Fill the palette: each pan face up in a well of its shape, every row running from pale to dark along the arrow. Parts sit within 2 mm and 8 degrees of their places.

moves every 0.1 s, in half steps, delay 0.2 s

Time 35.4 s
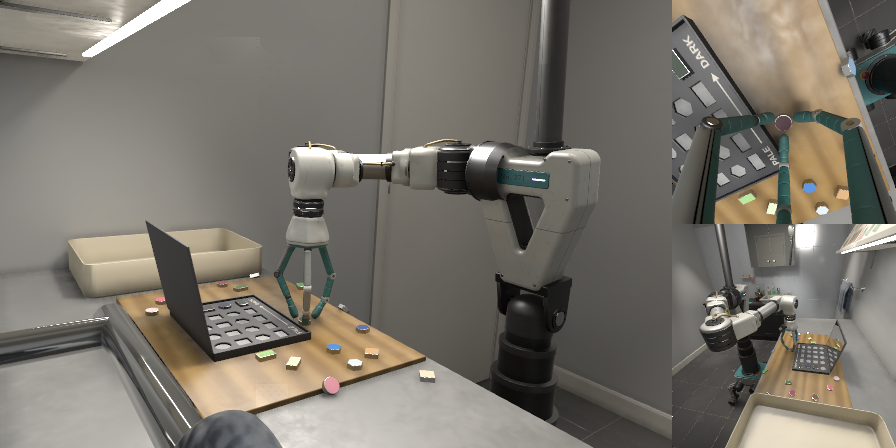C511 R489594485500600500591500458031t500478699i519511700m481511699e485524576

Rt500502500i498499500m502499500
Rt500504500i496498500m504498500
hold
Rt500504500m504498500
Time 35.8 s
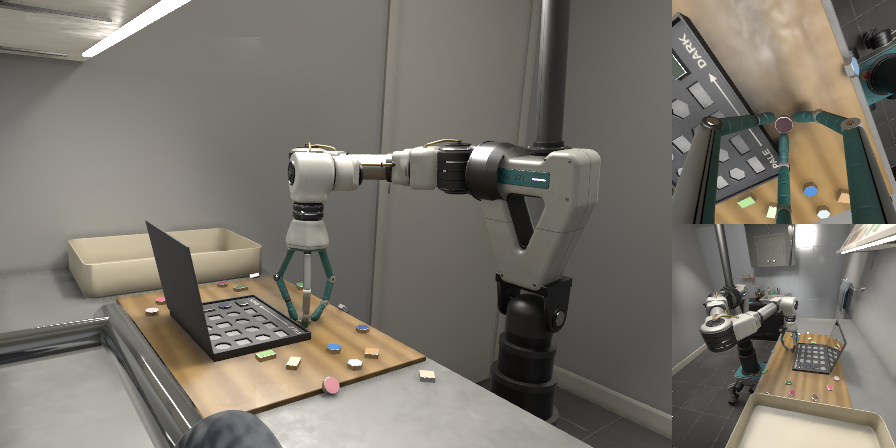C511 R489594485500600500591500458030t500479699i519511699m481511699e485524576

Rt500504500i495498500m504498500
Rt500504500m504498500
Rt500499500m500499500
Rt500502500i496498499m503498499
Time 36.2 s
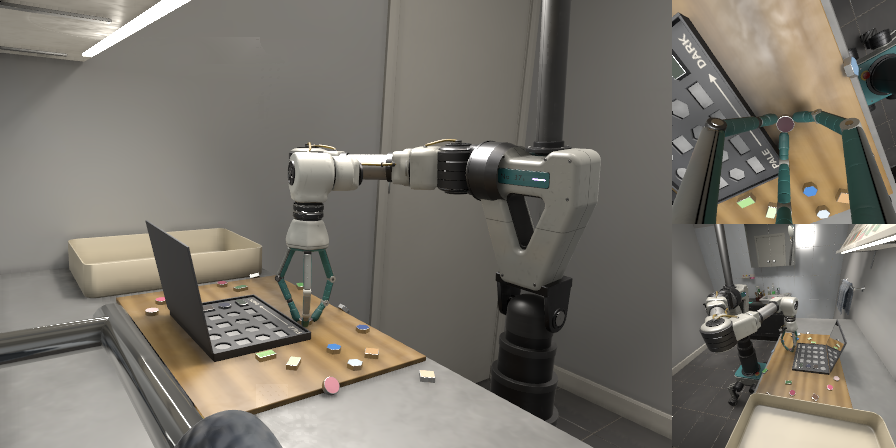C511 R489594485500600500591500458024t500484699i519510700m485509700e485524576

Rt500507498i490495497m509495497
hold
Rt500507498i489494497m509494497
hold
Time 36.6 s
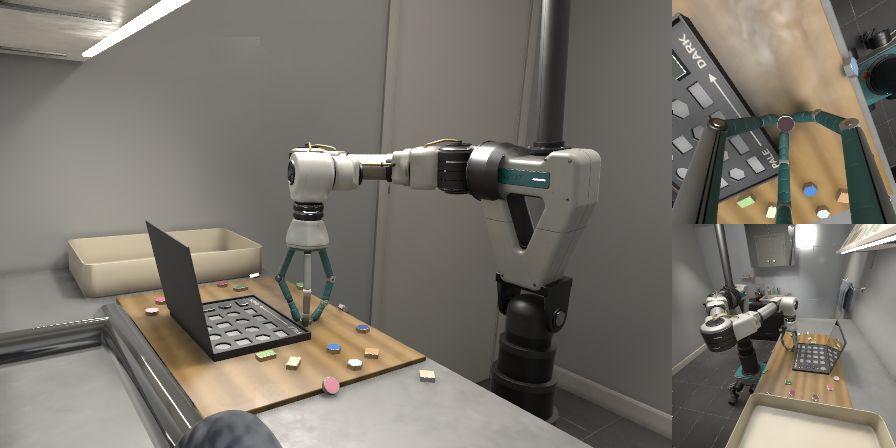C511 R489594485500600500591500458022t500485699i518510700m486509700e485524576

hold
R502488502500510500500
R499476504500520500500
R496468507500532500500
R494468509500540500500
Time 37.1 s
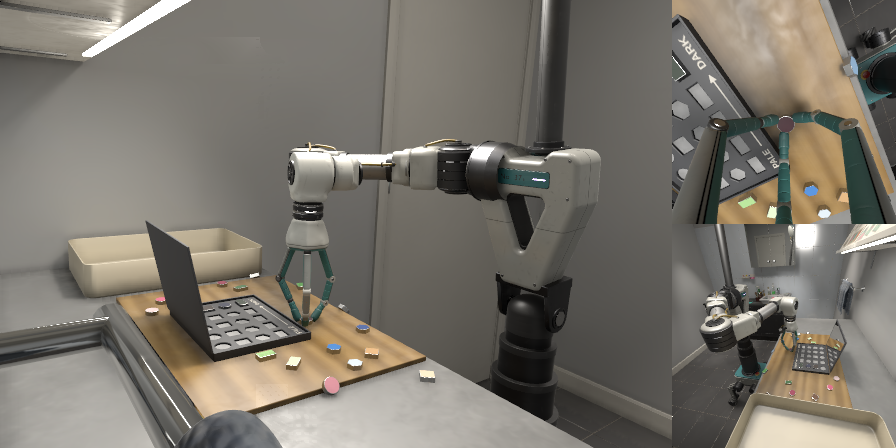C511 R489593485501600500589500454021t500485699i517510700m486508700e485524577

R488474510500546500500
R484480509500548500500
R478484507500550500500
R474486507500550500500
